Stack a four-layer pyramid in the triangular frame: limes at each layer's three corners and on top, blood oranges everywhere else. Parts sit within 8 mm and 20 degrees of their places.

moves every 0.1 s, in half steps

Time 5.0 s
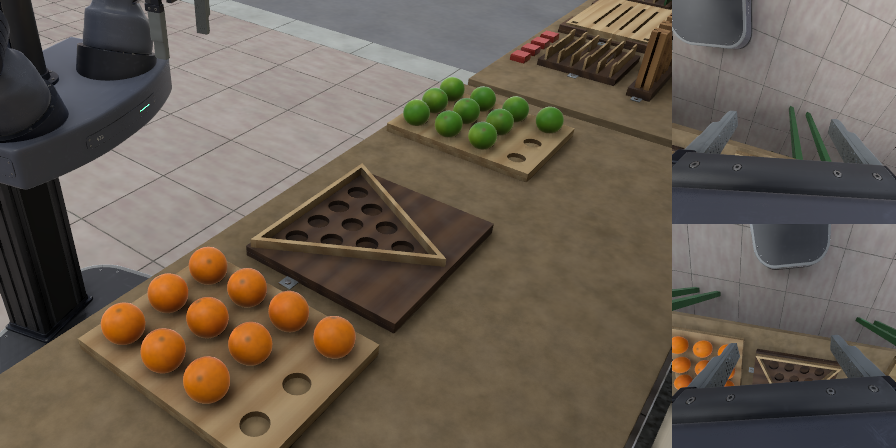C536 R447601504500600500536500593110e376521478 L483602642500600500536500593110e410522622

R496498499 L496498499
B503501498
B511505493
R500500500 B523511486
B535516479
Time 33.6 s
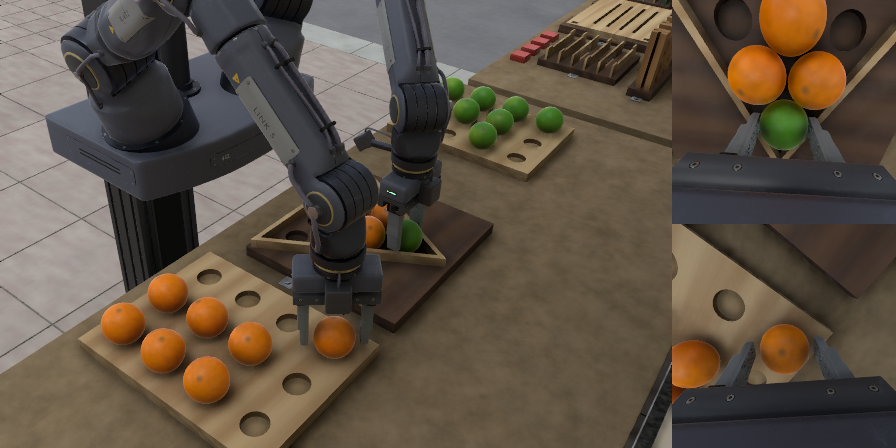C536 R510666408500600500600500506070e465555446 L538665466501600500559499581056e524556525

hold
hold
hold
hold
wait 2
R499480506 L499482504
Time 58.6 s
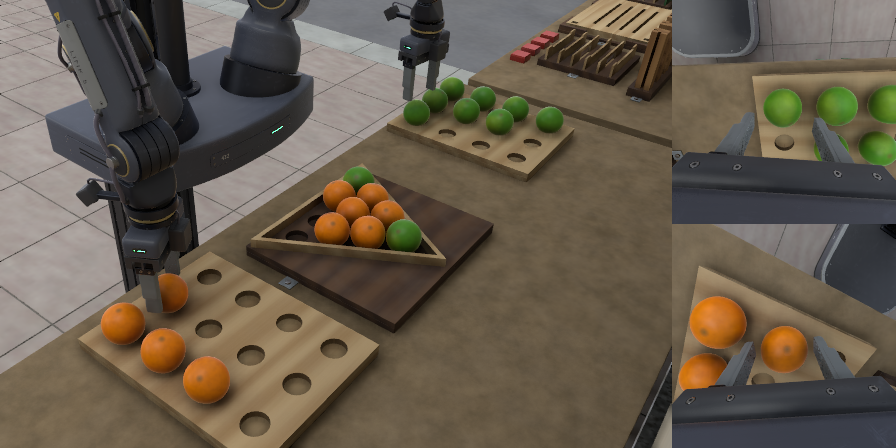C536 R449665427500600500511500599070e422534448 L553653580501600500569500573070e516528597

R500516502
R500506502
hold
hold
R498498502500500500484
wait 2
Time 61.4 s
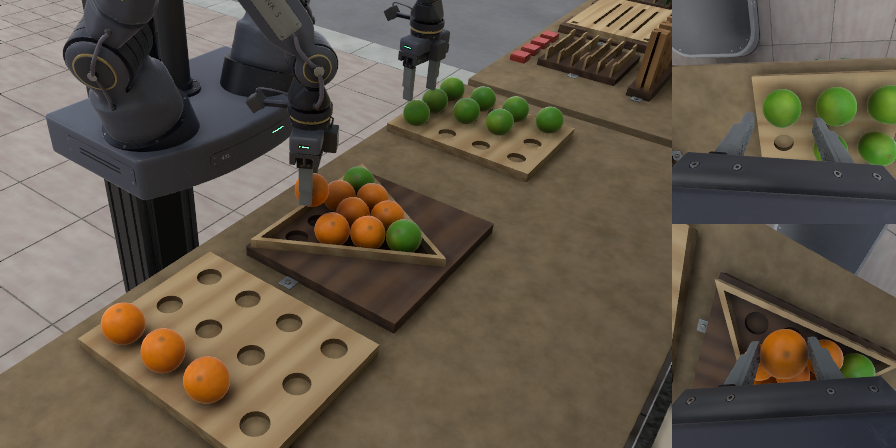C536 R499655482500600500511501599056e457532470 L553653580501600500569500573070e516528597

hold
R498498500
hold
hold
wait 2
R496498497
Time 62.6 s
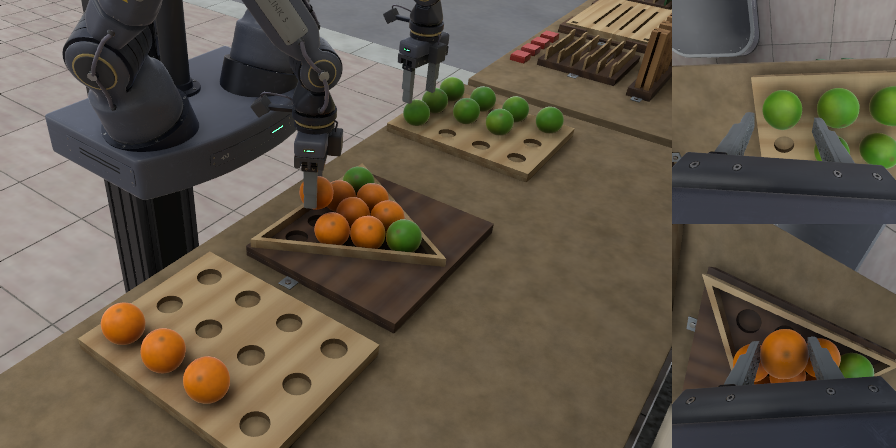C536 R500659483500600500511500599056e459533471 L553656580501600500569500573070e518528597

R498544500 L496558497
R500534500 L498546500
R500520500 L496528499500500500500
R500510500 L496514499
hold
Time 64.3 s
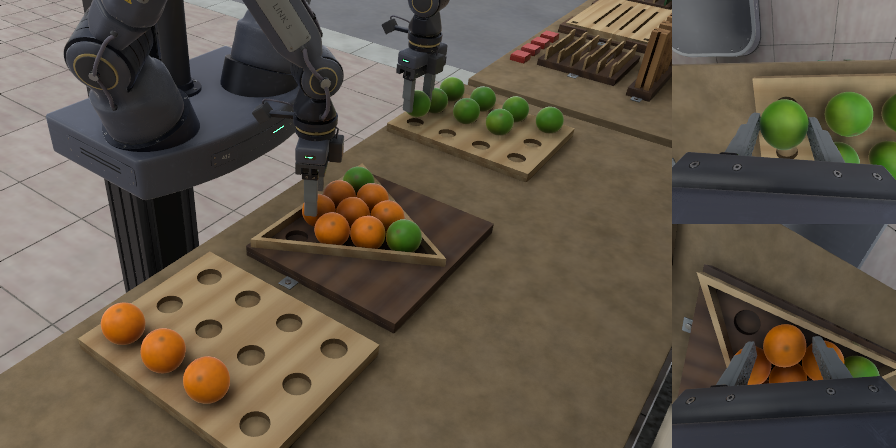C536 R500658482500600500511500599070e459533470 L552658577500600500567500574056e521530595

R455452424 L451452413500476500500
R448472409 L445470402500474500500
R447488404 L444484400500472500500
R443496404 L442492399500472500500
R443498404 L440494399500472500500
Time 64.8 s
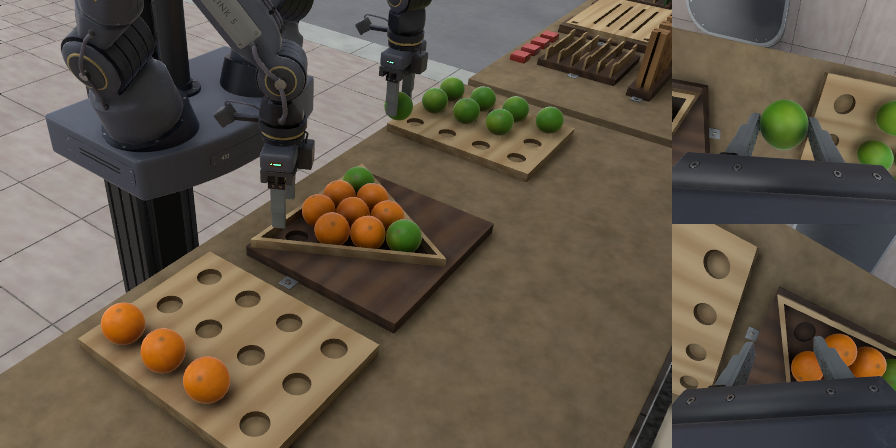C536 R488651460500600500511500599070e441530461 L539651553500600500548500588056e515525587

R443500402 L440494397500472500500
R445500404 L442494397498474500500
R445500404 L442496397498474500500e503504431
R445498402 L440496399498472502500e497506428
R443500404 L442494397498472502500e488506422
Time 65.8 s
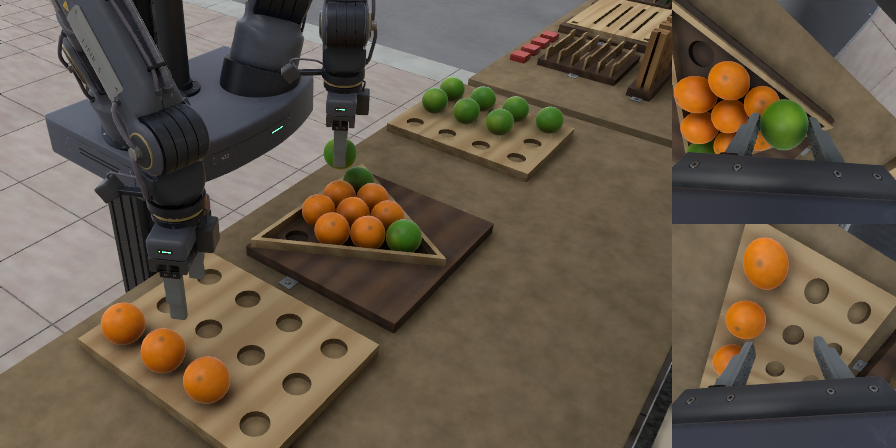C536 R460652410500600500511500599070e422535447 L510649501501600501503499600056e508528548

R458510431 L443496402498474502500
R472508452 L444502400498474502500
R490504480 L445508402500474500500
L451520415500478500500
L463534438498484500500
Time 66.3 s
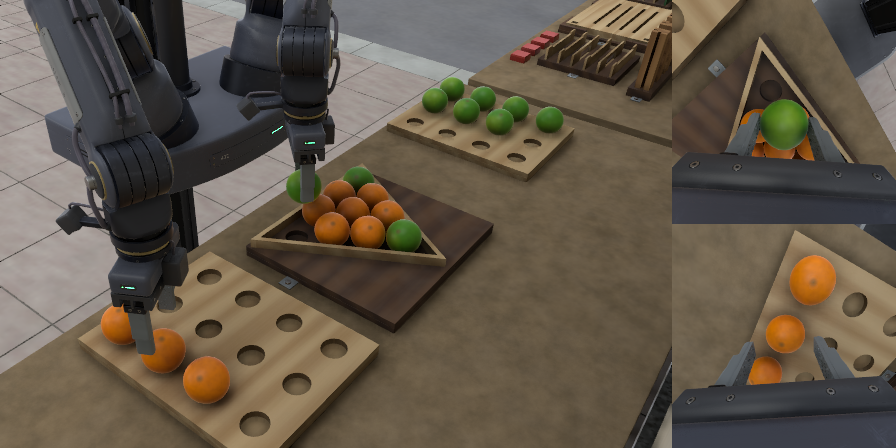C536 R454654399500600500511500599070e421539443 L495651475500600501480499598056e497536530

L480536466
L492518486
hold
hold
hold
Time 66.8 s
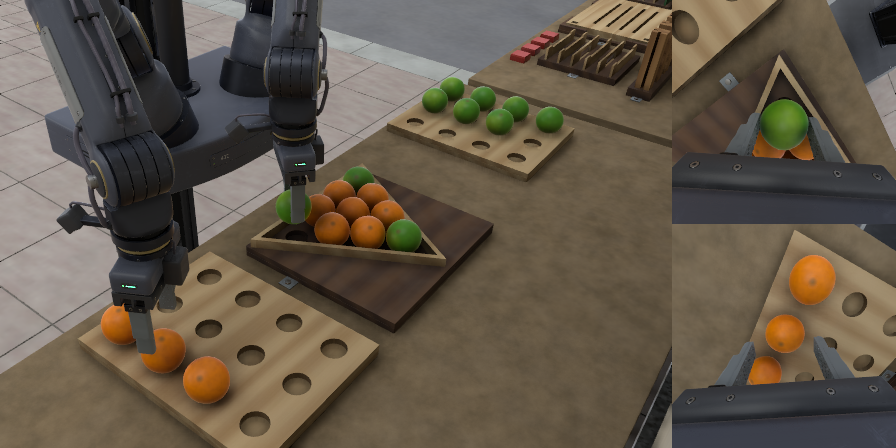C536 R454654399500600500511500599070e421538443 L493655470500600500477500597056e495540524

hold
hold
R501496504 L500500502500498500500
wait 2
R499498504
hold
R499502504 L501500504
R500524502 L501516504
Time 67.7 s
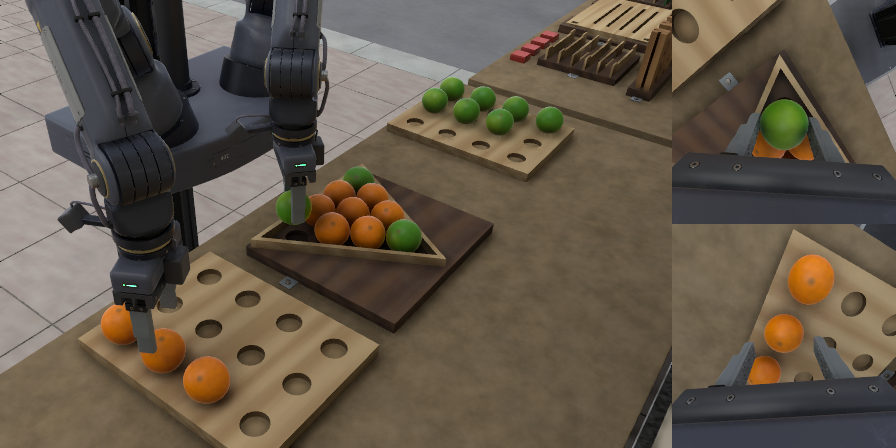C536 R454654399500600500511500599070e421538443 L493656470500600500476500597056e495540524

R499550504 L503536505
R499558504 L503542505
R499548504 L505536505500502500500
R499530504 L503522505
R500514502 L503510505
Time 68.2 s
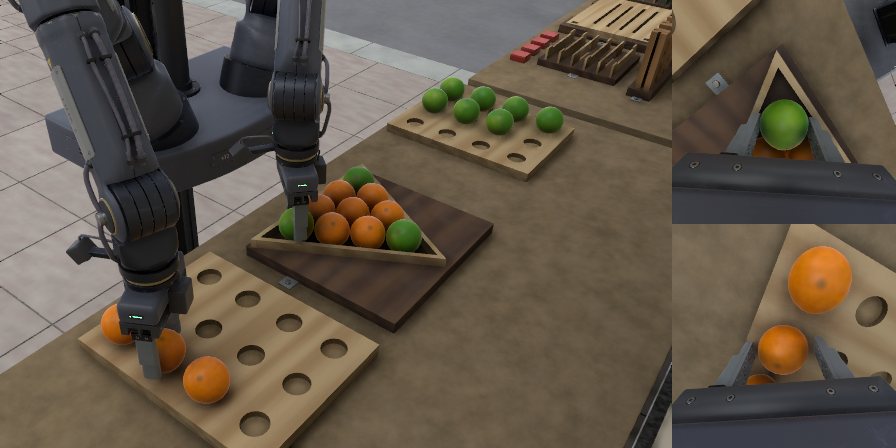C536 R454666400500600500511500599070e425544437 L494665471500600500477500597056e496544520

R500504502 L502502502
hold
hold
R500496502500500498483 L500498502500500500514
hold
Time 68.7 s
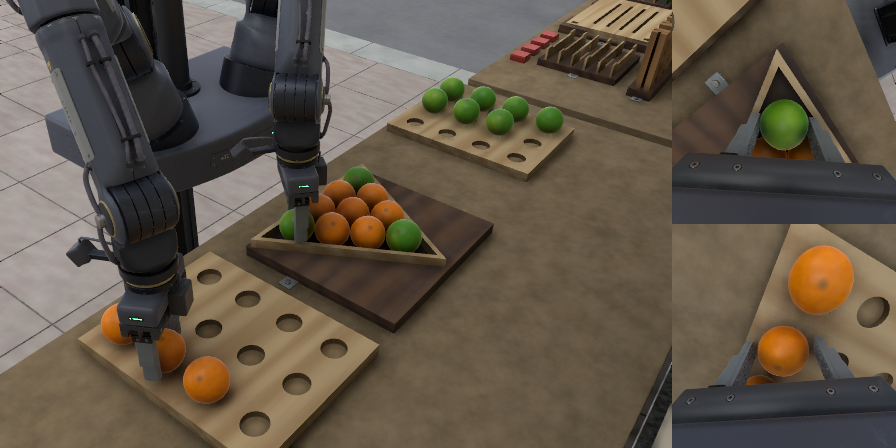C536 R454667400500600500511500599070e425545437 L494665471500600500477500597056e496545519

R500498502
hold
hold
hold
R499492504 L499494504
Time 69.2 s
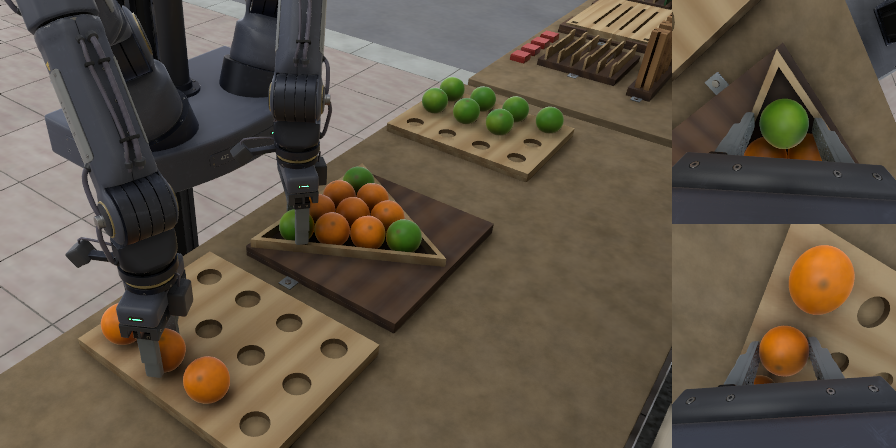C536 R454667400501600500511500599056e424545436 L494665471500600500477500597070e496545519

R503466507 L499468504
R510440512 L502442509
R528426536 L521432530498506500500e524458554
R548432560 L544442559500514500500e542456569
R562450579 L560462579500518502500e548462570
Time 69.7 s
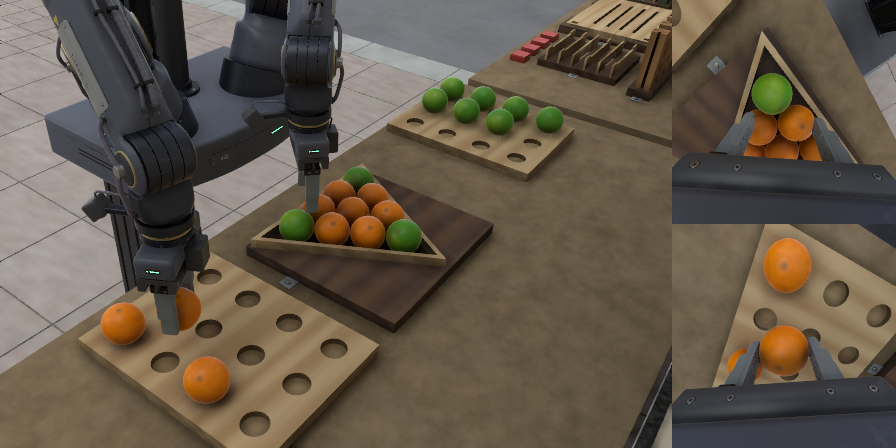C536 R461653408501600500511500599055e423537445 L500652479500600500483500599070e500537529

R571464587 L567478588500520502500e546468570
R573476589 L568492590500520500500e545476565
R573484589 L568498592500520498500e545482565
R572486591 L568498592502520498500e543486565
R571486589 L566498590502520500500e539488564
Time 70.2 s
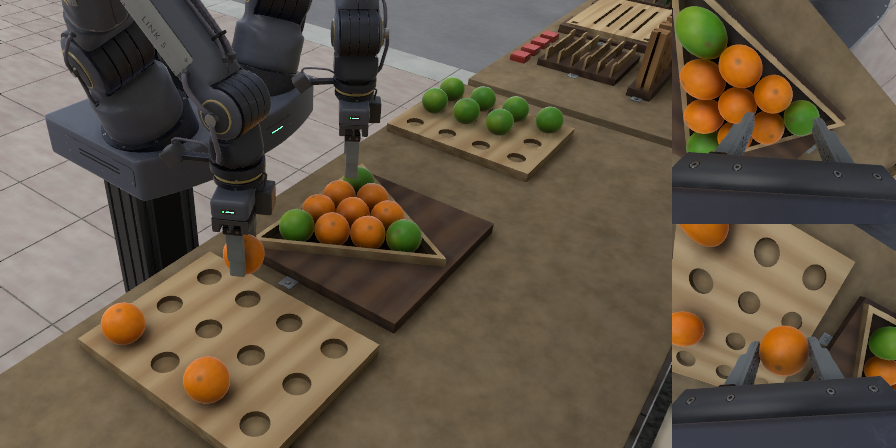C536 R480648430500600500511500599055e430532452 L517651501500600500501500600070e511530547

R571486589500500500500e538498515 L566500590500520500500
R573486589 L568500590500520500500
R572486591 L568500590500520500500
R573486589 L568500590500520500500
R575486590 L568500590500520500500
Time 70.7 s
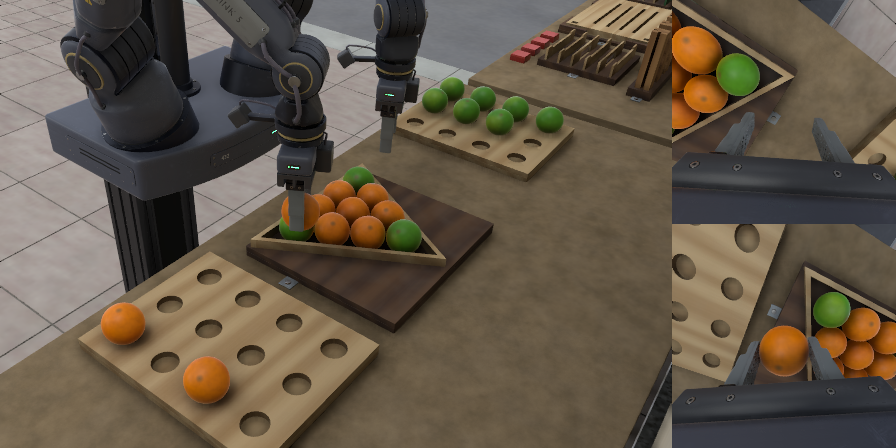C536 R498645453500600500511500599055e441531458 L535651524499600499519501598070e519529566

R573486589 L568500590502520498500
R572488591 L568498590502520498500
R571488589 L566498590500520500500
R571490587 L567500588500520500500
R567496584 L565500588500520498500
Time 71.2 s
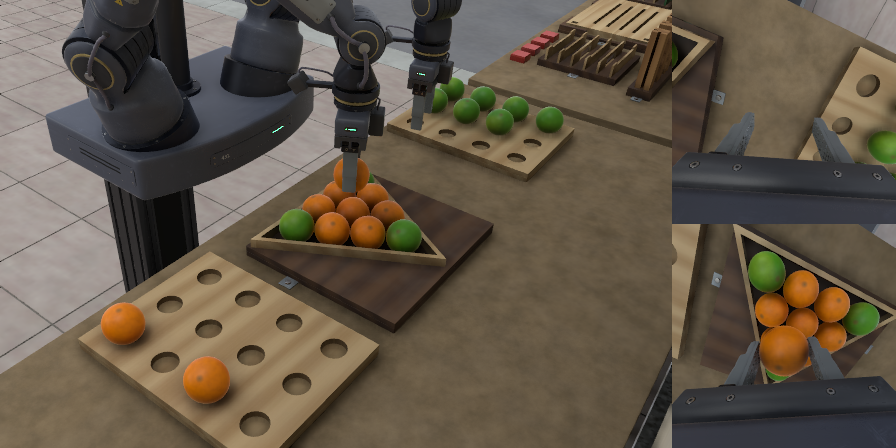C536 R517642476500600500511500599055e456533466 L553651547499600500536500593070e523529581

R560508572 L566500590500520498500
R542516555 L567498588500520500500
R523512529 L567500588502520500500
R506504509 L565500586502522498500
L565500588500522498500
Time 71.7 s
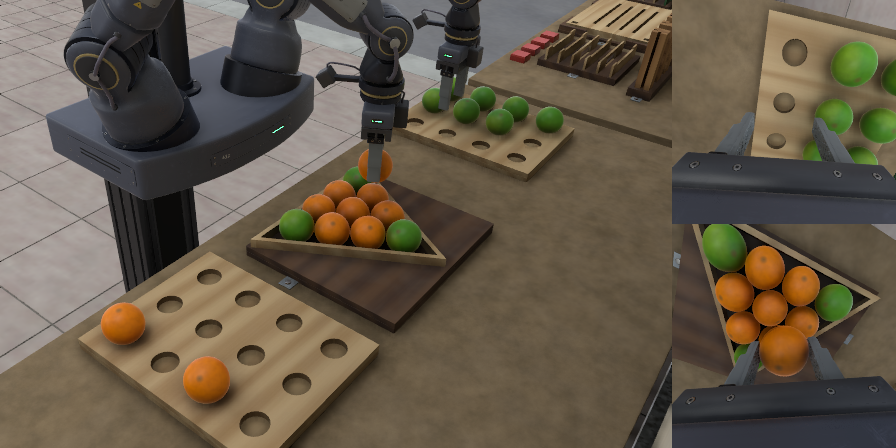C536 R525645485500600500511500599055e466537472 L570651570500600500552500585070e525532592

L562502583500520500500
L555508574500514500500
L544510557500508498500
L522506533
hold
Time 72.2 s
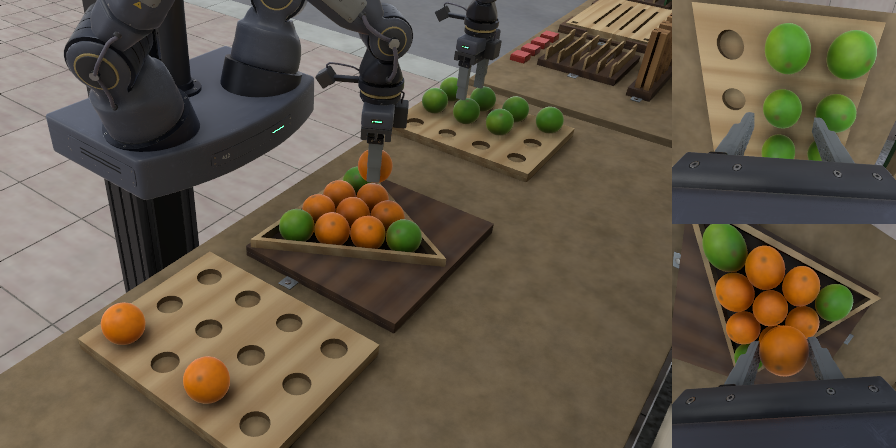C536 R525645485500600500511500599055e465537472 L581653584500600500559500581070e530537598

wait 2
L498498500
hold
R496498499 L496498497
R496498497
hold
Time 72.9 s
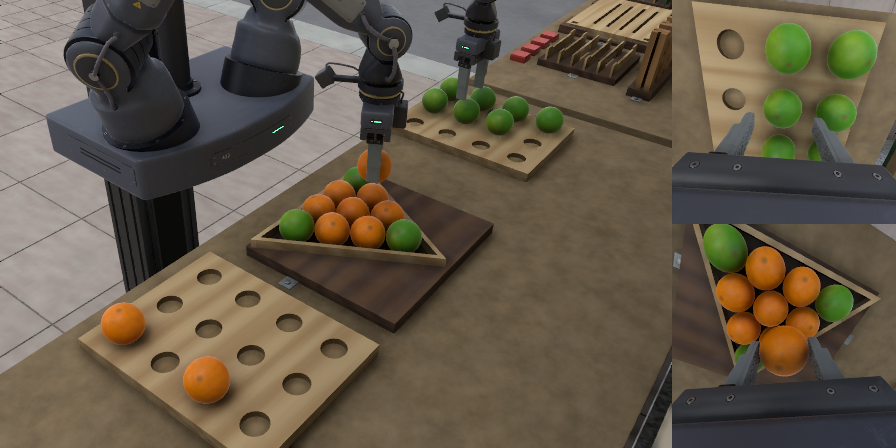C536 R525645485500600500511500599055e465537472 L581653584500600500559500581070e530537597

hold
hold
R496520499 L496524497
R496538499 L496550497
R496544499 L496560497
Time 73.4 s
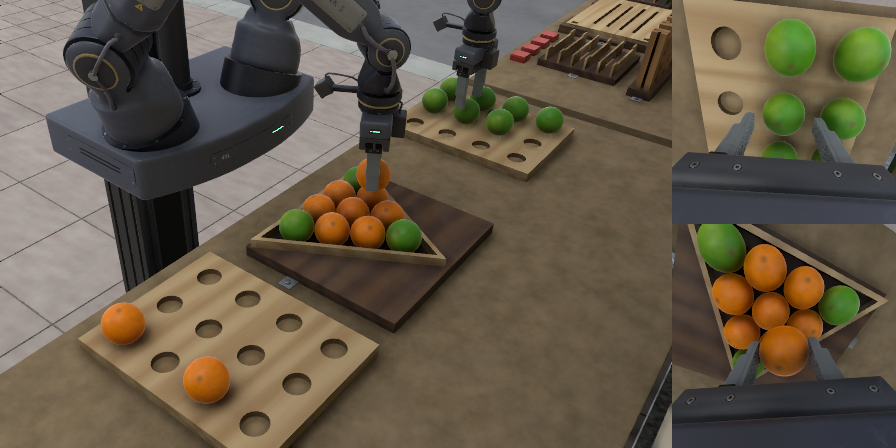C536 R525650485500600500511500599055e467538472 L581660584500600500559500581070e533539597

R498536500 L498550500
R496524499500500500500 L496532499
R496512499 L498516502
hold
hold
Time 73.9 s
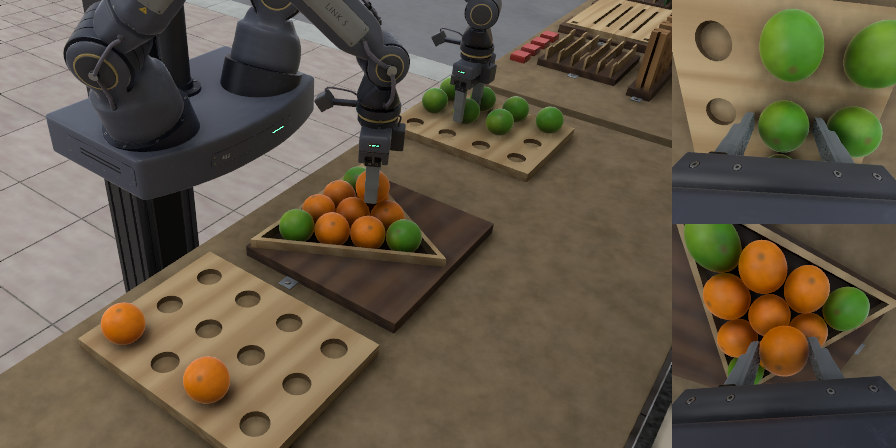C536 R525655485500600500511500599055e470541472 L581666584500600500559500581070e538543596

hold
R498498500500500500514 L498498500500500500483
hold
hold
hold
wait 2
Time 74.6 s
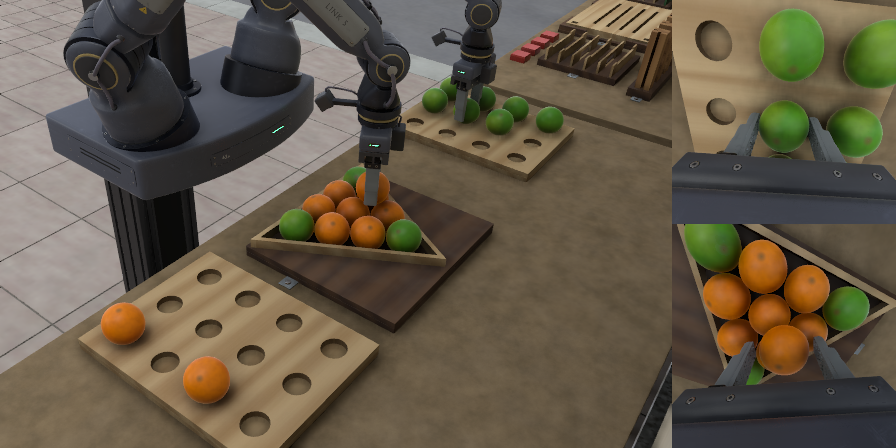C536 R525655485500600500511500599069e471541472 L581666584500600500559500581057e538543596

hold
L496496499
R496482499 L496480497
R496452499 L495452493
R485434481500498500500 L485432471
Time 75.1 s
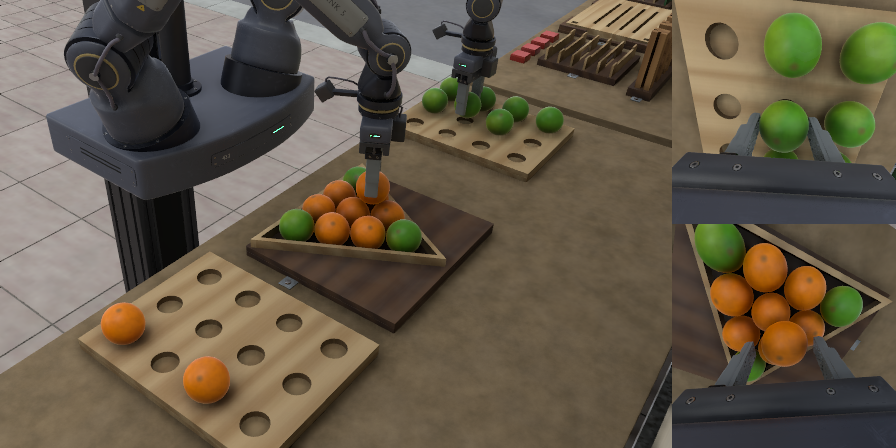C536 R525649484500600500511500599069e468539472 L581660583500600500559500581056e535541596

R469440449500494500500 L470430441
R452460420500492500500 L460444413
R445482404500490500500 L456460400
R440498399500490500500 L453474395
R440508399500488500500 L451482395e496492467
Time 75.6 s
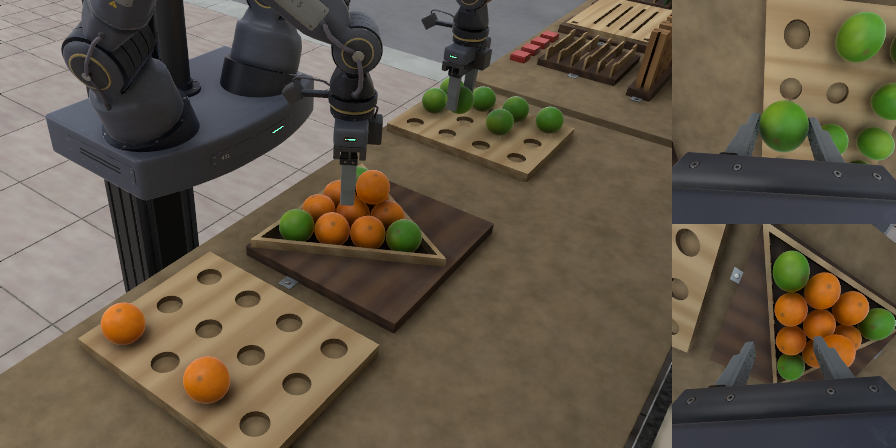C536 R513642463500600500503500600069e453534463 L571650560500600500559500581056e527533589

R442510399500488500500 L451486395
R443512402500490500500 L453486395
R441512401500490500500 L453486395
R439512401500490500500 L451486393
R441510401498490500500 L451486395
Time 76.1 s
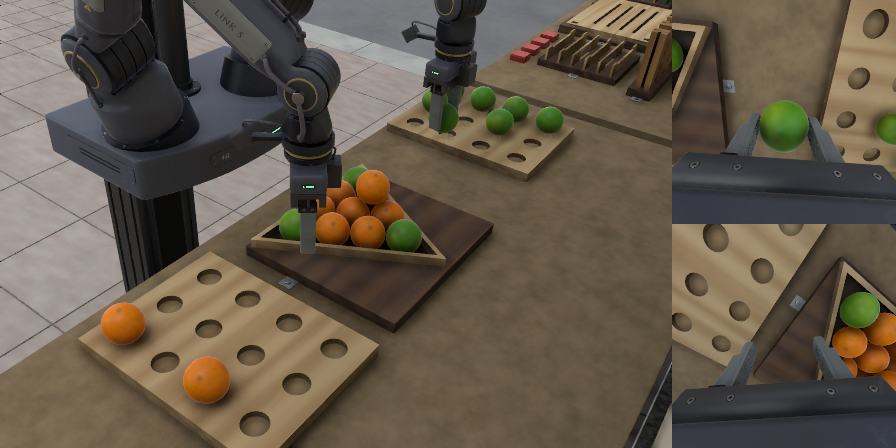C536 R498645437500600501493499600069e442535453 L559646532500600500559500581056e527532578

R443512402498490500500 L453486395
R443512402500490500500 L454486398
R443512402500490500500 L452486397
R441512401500490500500 L453486395
R443512404498488500500 L453486395
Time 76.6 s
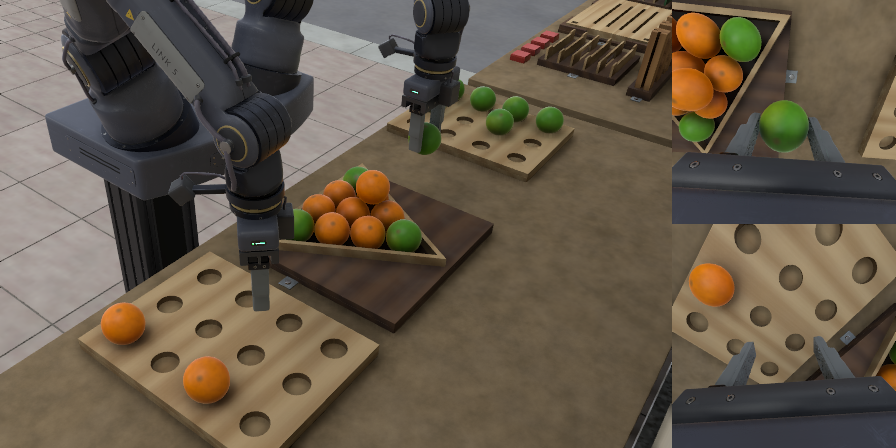C536 R483649411500600501484499599069e433539444 L547643505500600500559500581056e526533562

R443512404498490500500 L453488395
R443512404498490502500 L452488397
R447514413500492502500 L454490400
R457518427500494500500 L454494398
R471516452500496500500 L459504407
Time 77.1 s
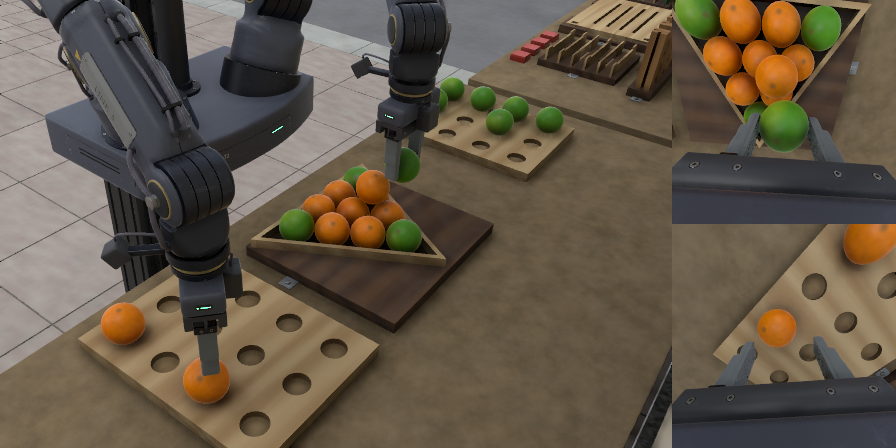C536 R471653389500600501477499597069e428546435 L535641478500600500559500581056e522538544

R488508479498498500500 L467516427
L478518455
L489510482
hold
hold
hold
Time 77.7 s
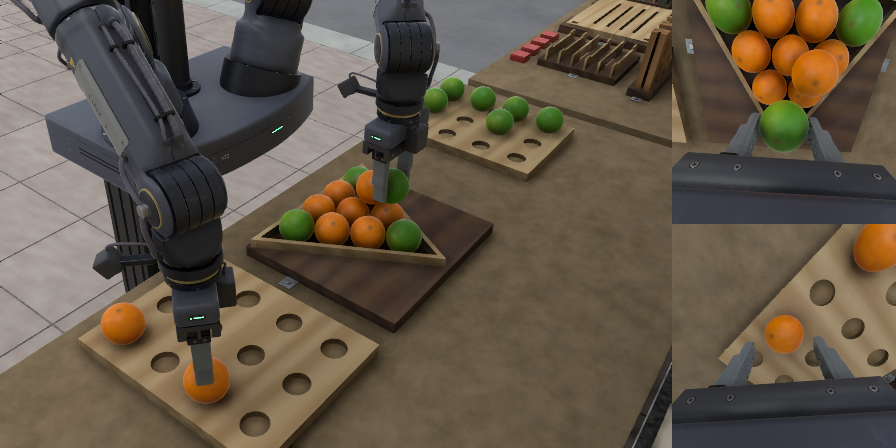C536 R470654387500600500476500597069e428548434 L531644470500600500559500581056e520543535

hold
L501498504
R501496504 L503498507
hold
hold
hold
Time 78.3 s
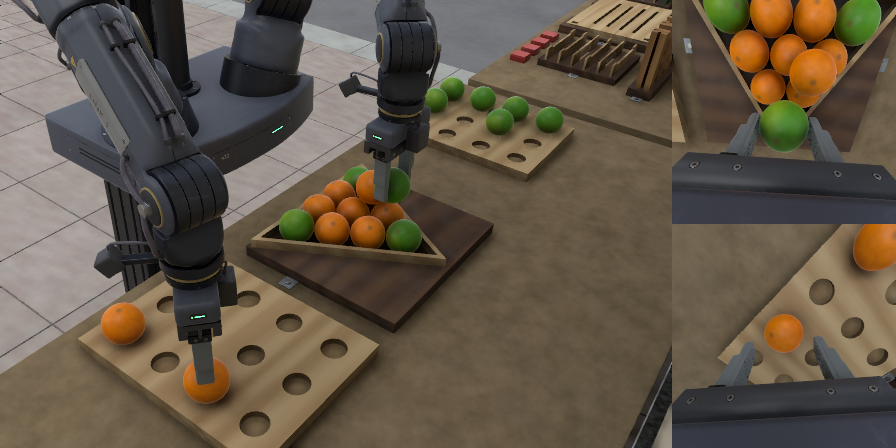C536 R470654388500600500476500597069e428548434 L532644470500600500559500581056e520543535

R499526504 L500520502
R499550504 L499540504
R499560504 L499548506e515526485
R500548502 L497536506
R500530502 L497522507
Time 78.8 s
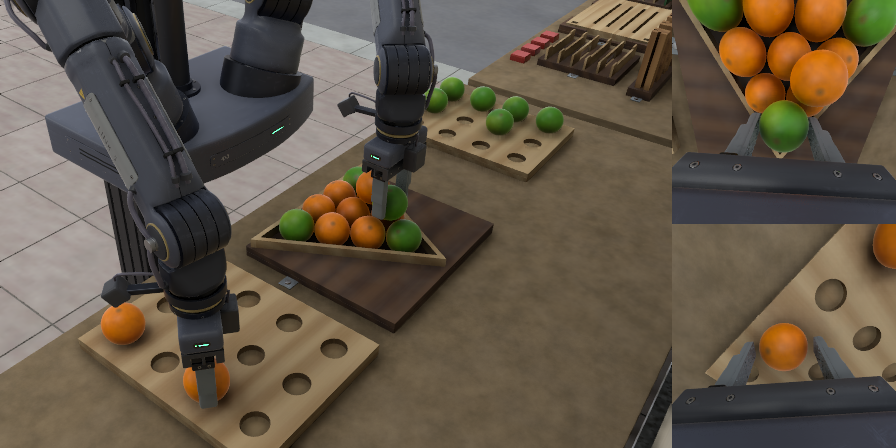C536 R470665388500600500476500597069e430553431 L531653471500600500559500581056e522547533

R500514502 L499512506
R500502502
hold
hold
R500498502500500500484 L500498502500502500514
hold
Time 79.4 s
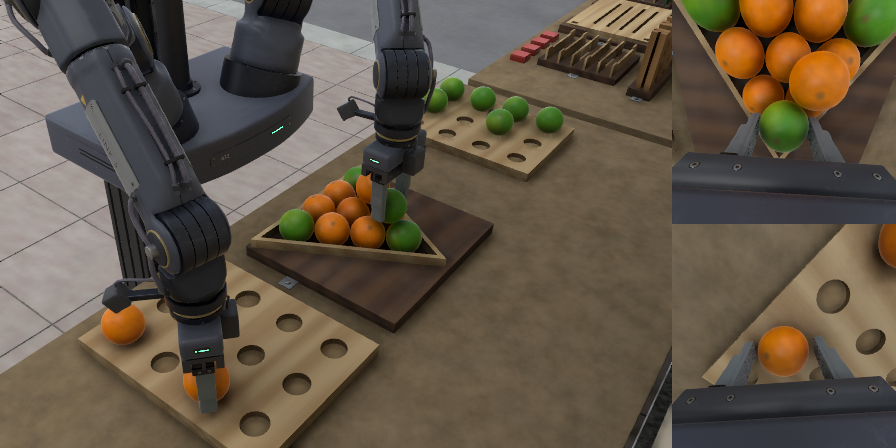C536 R470667388500600500476500597069e431554430 L531655471500600500559500580056e523547532

L500498502500500500500
hold
hold
hold
R501492504 L499494504
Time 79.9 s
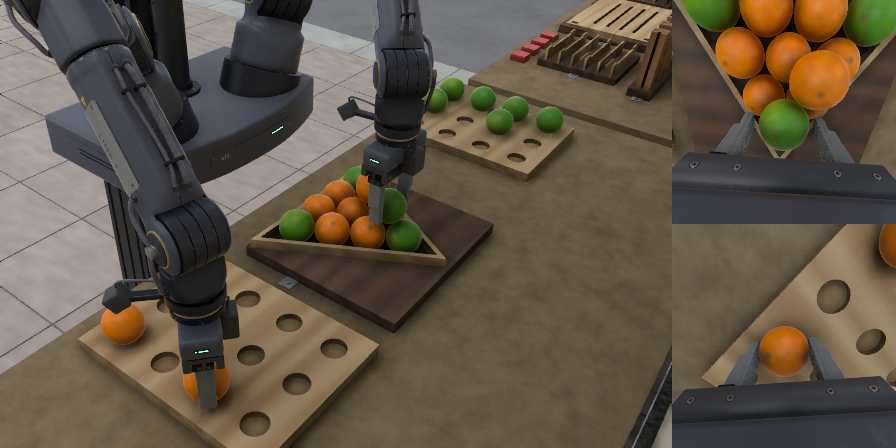C536 R470667388500600500476500597056e431554430 L531654471500600500559500580070e523547532

R503468507 L499468504
R506440513 L502442509
R519426538 L520432534500492500500
R532432567 L541444565500482500500
R544446588 L557468588500476500500
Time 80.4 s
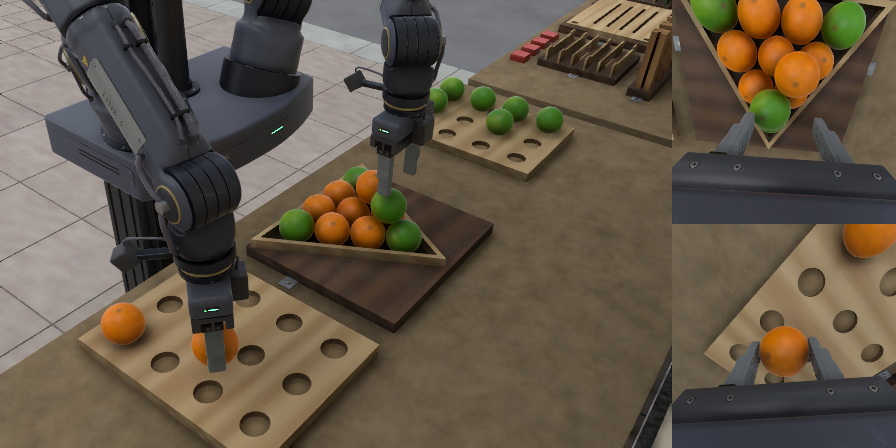C536 R474654395500600500476500597056e430545437 L535643477500600500555500584070e522540541

R548462593e510466534 L558490592500476500500
R553474598e515474529 L561502597500476500500
R552482600 L561506597500476500500
R552484601 L561510597500476500500
R552484601 L561510597500476500500
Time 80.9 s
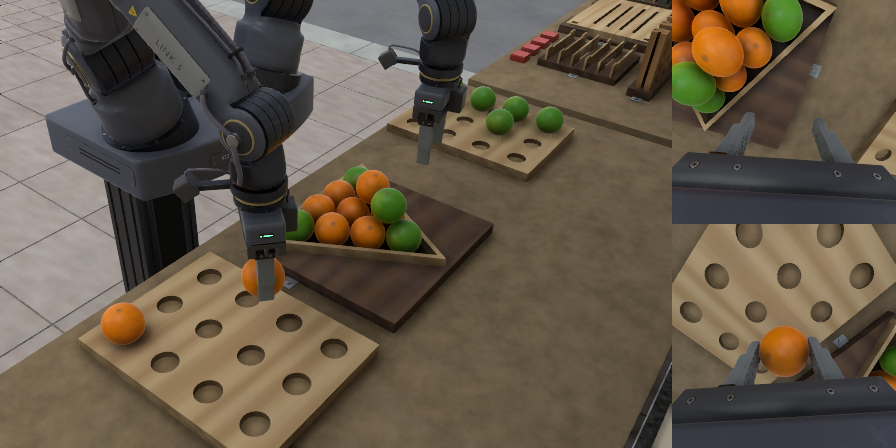C536 R487648419500600500477500597056e433538445 L551643501500600500536500593070e526535557

R552484601 L563510597500476500500
R552484600 L561510597500476500500
R552484600 L561510595500476500500
R550486599 L559510595502476500500
R551486597 L560510593500478500500
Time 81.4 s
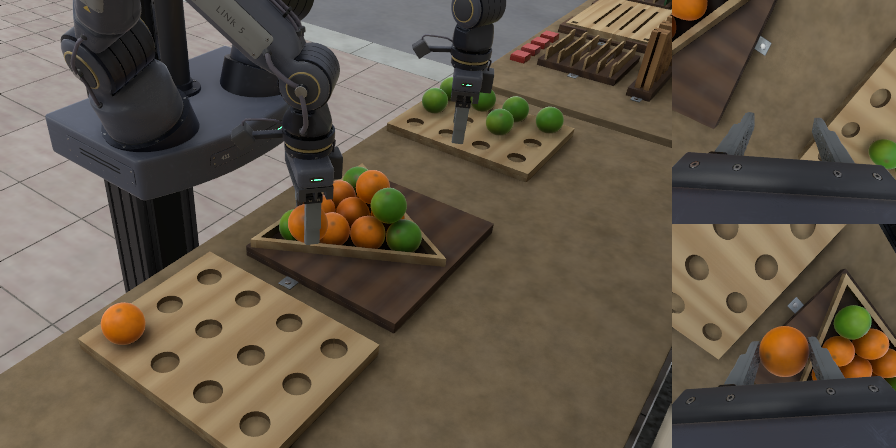C536 R501644445500600500477500597056e442534453 L567646525499600500515500599070e529534569

R549488597 L559510595500478500500
R551490597 L559510595500476498500
R549494597 L561510597502474498500
R540506581 L560510593500476500500
R529514561 L558510592500478500500
